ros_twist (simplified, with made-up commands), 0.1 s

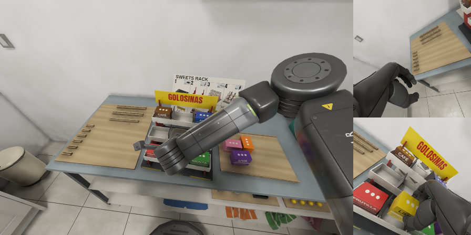R 394 37 157, 20 -2 -98, 97 -11 21, 29, tips 15 15 124, 15 73 125, 7 45 63, -10 42 56, -22 42 51. L 167 481 291, 0 0 -100, -96 -29 0, 18, tips 13 -29 124, 21 -62 125, 4 -62 125, -10 -40 66, -22 -39 60. Base. Camera 85 11 610, 73 7 -68, 9 -100 0

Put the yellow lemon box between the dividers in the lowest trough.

right_twist: {linear: {x: 0.008, y: -0.006, z: -0.096}, angular: {x: 0.00, y: 0.00, z: 0.00}}
right_gripper: {position: 0.013}
right_thumb: {thumb_x: 0.000, thumb_y: 0.000, thumb_z: 0.000}
right_index: {index_x: 0.000, index_y: 0.000, index_z: 0.000}
right_middle: {middle_x: 0.000, middle_y: 0.000, middle_z: 0.000}
right_ring: {ring_x: 0.000, ring_y: 0.000, ring_z: 0.000}
right_little: {little_x: 0.000, little_y: 0.000, little_z: 0.000}
left_twist: {linear: {x: 0.000, y: 0.000, z: 0.000}, angular: {x: 0.00, y: 0.00, z: 0.00}}
left_gripper: {position: 0.018}
left_thumb: {thumb_x: 0.000, thumb_y: 0.000, thumb_z: 0.000}
left_index: {index_x: 0.000, index_y: 0.000, index_z: 0.000}
left_middle: {middle_x: 0.000, middle_y: 0.000, middle_z: 0.000}
left_ring: {ring_x: 0.000, ring_y: 0.000, ring_z: 0.000}
left_little: {little_x: 0.000, little_y: 0.000, little_z: 0.000}
cmd_vel: {linear: {x: 0.000, y: 0.000}, angular: {z: 0.00}}
